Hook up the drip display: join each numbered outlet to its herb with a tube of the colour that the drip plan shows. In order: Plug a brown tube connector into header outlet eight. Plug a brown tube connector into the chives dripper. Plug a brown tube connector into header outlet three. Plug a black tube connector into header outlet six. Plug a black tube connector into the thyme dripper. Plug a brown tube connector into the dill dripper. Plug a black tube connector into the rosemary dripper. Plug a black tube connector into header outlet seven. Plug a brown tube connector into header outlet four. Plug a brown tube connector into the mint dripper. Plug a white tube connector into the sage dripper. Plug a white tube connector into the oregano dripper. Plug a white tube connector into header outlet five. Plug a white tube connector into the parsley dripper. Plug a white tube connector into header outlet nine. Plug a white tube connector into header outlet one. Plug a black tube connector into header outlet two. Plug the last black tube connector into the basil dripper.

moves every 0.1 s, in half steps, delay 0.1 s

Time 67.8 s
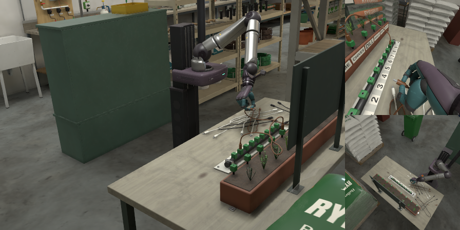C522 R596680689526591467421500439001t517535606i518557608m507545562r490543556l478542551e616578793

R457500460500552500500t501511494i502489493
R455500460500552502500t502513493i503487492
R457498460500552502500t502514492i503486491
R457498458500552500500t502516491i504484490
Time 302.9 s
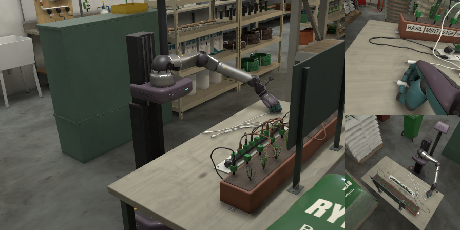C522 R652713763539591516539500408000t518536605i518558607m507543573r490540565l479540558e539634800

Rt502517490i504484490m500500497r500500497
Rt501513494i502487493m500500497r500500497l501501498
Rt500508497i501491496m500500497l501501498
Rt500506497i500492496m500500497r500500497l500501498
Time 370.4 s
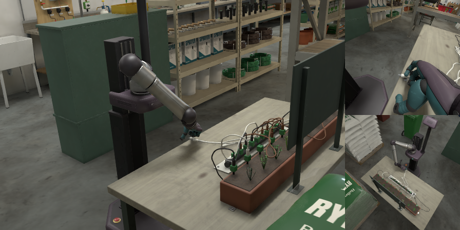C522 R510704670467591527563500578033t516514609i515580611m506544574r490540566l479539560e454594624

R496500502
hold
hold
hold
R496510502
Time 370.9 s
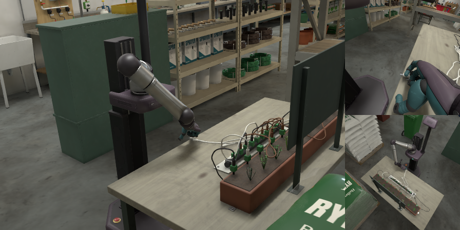C522 R509704671468591527564500577033t516514609i515580611m506544574r490540566l479539560e452594624

R496520504
R494528505
R494530505498500500500
R494528505
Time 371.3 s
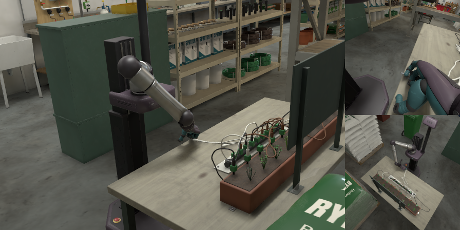C522 R509707671467590528564500577033t516514609i515580611m506544574r490540566l479539560e453596623

R496524506
R496520504
R498516504
R501510508
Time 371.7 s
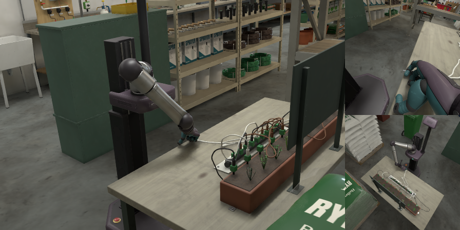C522 R508711672468591527564500577033t516514609i516580610m506544574r490540566l479539560e454599622

R507508515
R514506523
R520506530i499502501
R523506534
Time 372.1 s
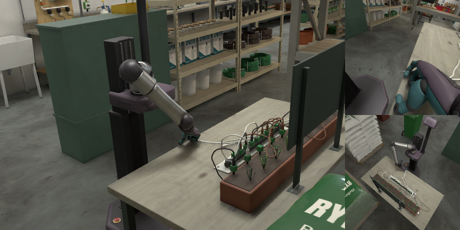C522 R510711673469591528564499577032t516514609i517577609m506544574r490540566l479539560e455600622

R523508534i497505502
R522510530i497507503
R520508526i496512505
R513498517i496512505
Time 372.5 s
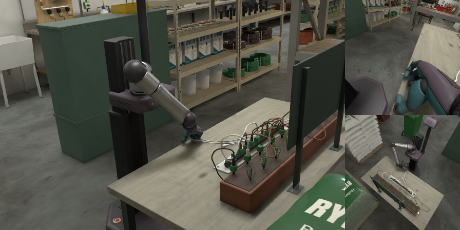C522 R513711678469591528564498577029t516514609i517573607m506544574r490540566l479539560e459600622

R509486511i496514505
R514472495i497509502
R522460480t500504497i501493496
R535460463t502512497i503484495
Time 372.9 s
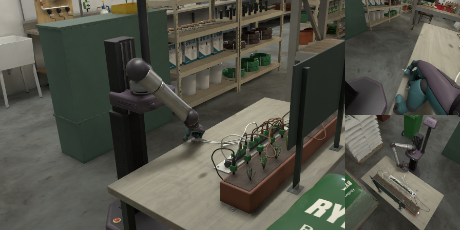C522 R515709679468591527564500577037t516514609i514587613m506544574r490540566l479539560e461599622

R544464451i502484496
R546470450t501511499i501489498
R542476455i501492500
R535480463t500504500
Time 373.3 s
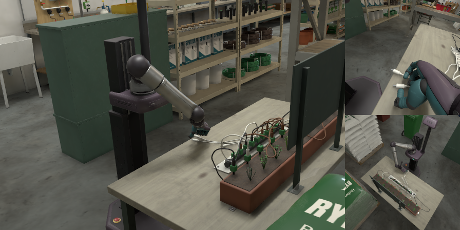C522 R522703671468591527564500577015t517527606i517569608m506544574r490540566l479539560e462596623

R527484470t501503500i501495500
R518488479t500496500i501497499
Rt500502498i501491496m500500498r500500498l500501498
Rt500502500i500499500m500500501r500500501l501500500
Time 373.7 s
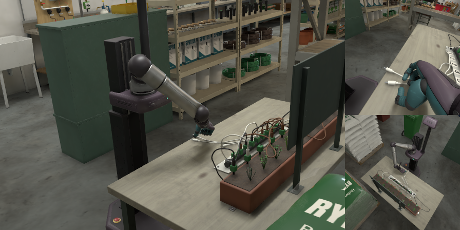C522 R527701666468591527564500577010t518528606i518563608m506544574r490540566l479539560e464595624

Rm500500501r500500501l500500501
R498500502t500502500i500499500m500500501r500500501l500500501
Rt500501500i500501500
hold
hold
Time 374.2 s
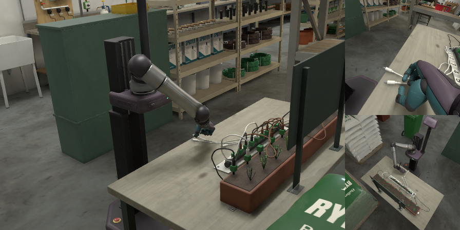C522 R527701666468591527564500577005t517532606i518561607m506543574r490540566l479539560e464595624

R498500502
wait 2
R491512515500486500500e510518495
R486524529500472500500e529526494
R481534539502460500500
R481536541502456502500
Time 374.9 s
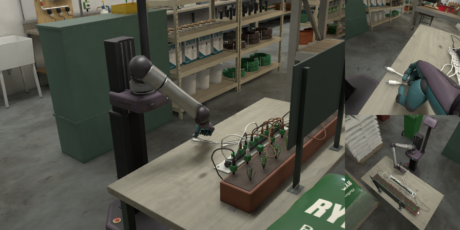C522 R526702668466591525560500580006t517532606i518562607m506543574r490540566l478539560e465597623

R483536535500462500500
R486536527500470500500
R491532515500482500500
R495530510500490500500
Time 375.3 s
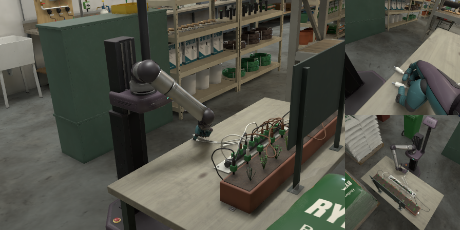C522 R523709673461590517541500591006t517532606i518562607m506543574r490540566l478539560e473602623

R498526504
R498520502
R498512502
hold
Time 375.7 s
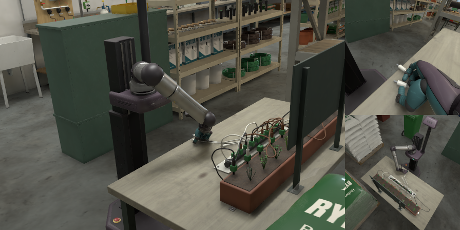C522 R522713674460590516537500593006t517532606i518562607m506543574r490540566l478539560e476605622

hold
R498500500t500499501
R498496500
Ri500500501
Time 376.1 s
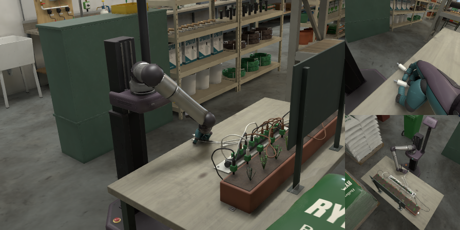C522 R522714674460590516537500593006t518532606i518562607m506543574r490540566l478539560e476606622

hold
R500498502
hold
hold
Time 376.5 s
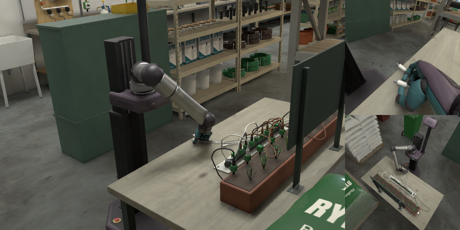C522 R522713674460590516537500593007t518531607i518562608m506543574r490540566l478539560e476606622

hold
hold
R500498500
hold
hold
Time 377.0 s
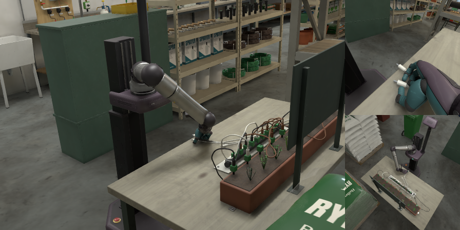C522 R522713674460590516537500593007t518531607i518562608m506543574r490540566l478539560e476605622

hold
hold
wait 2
Rt500505500i500495500
hold
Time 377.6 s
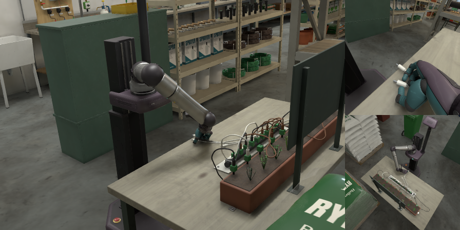C522 R523713674460590516537500593007t518531607i518562608m506543574r490540566l478539560e476605623

Ri501494500
Rt500498499i500499499
Rt501506496i502492495m500500499r500500498l500500499
Rt502513492i503486491m500500497r500500497l501500497
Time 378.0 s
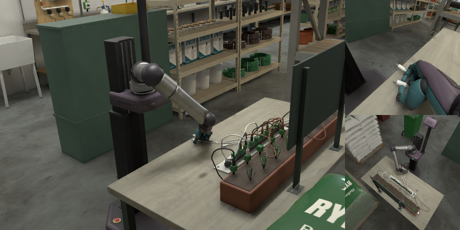C522 R523713674460590516537500593002t518534607i518558609m506543574r490540566l478539560e476605623

Rt502518490i503483489r500500497
Rm500500497r500500497l501501497
Rt502517490m500500497r500500497l501500498
Rt501513493i502486492m500500497r500500497l500500498
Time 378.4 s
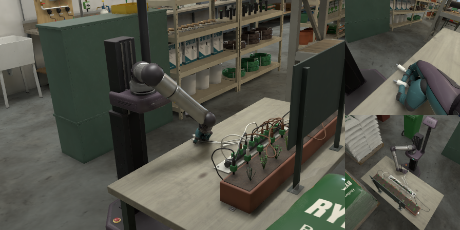C522 R523713674460590516537500593000t518535606i519557608m506543571r490540563l479540557e476605623

Rt500508496i501490495m500500497r500500497l500500498
Rt500507496i500492495m500500497l500500498
Rm500500497r500501497l500501498
Rm500500497l500501498
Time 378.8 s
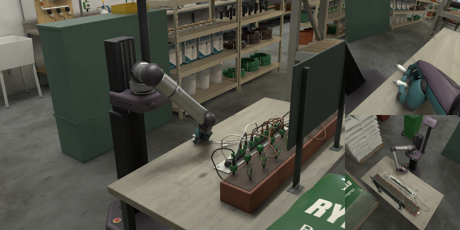C522 R523713674460590516537500593000t518535606i518557608m506544567r490540559l479540554e476605623

R498496500
R498472498m500501498r499501498l500501498
R499444488500504500500
R499428464500516500500t501509495i502491495r500501499
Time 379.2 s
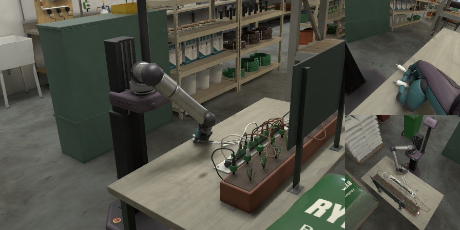C522 R523712674460590516537500593000t518535606i518557608m507544564r490541557l478541552e476605623

R497428438500530500500m500501499r500502499
R498442428500542500500t501510495i502490495
R496456429500548500500i502490494
R495468439500550500500
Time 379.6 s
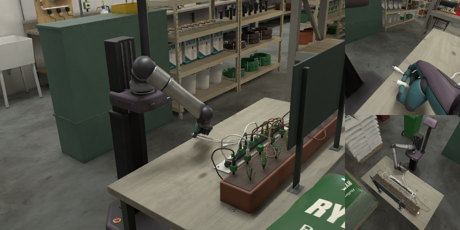C522 R523700665464591522552500586001t518535606i519557608m506545563r490543555l478542551e464595624

R494476445500552500500
R494482449500552500500
R492486451500552500500
R490490451500552500500
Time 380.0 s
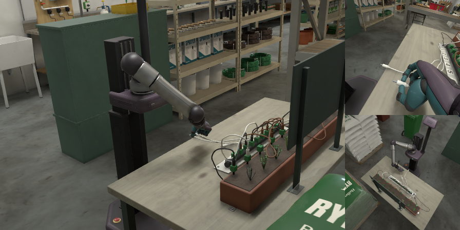C522 R522697657470590530571500570001t518535606i520557608m506545563r490543555l478542551e455593624

R490492453500552500500
R488494453500552500500
R488494453500552500500
R486496453500552500500
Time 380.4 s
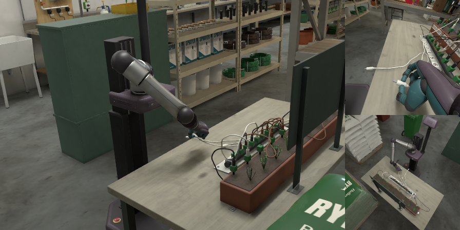C522 R521695648481590539590500543001t518535606i520557608m506545563r490543555l478542551e443590627

R486496453500552500500
R486498453500552500500
R488498453498552500500
R488496453498552500500
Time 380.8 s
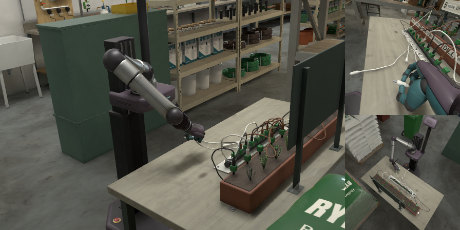C522 R520695642492590542598500519001t518535606i520557608m506545563r490543555l478542551e436589629

R488496455498552500500
R486496453500552500500
R486496455500552498500
R488496455500552500500
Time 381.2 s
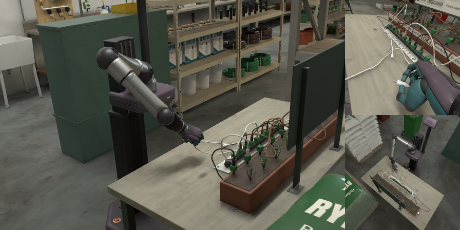C522 R518694634504590543599500489001t518535606i520557608m506545563r490543555l478542551e429587632

R488496455498550500500
R488498455500550500500
R486498455500552500500
R486498455500552500500
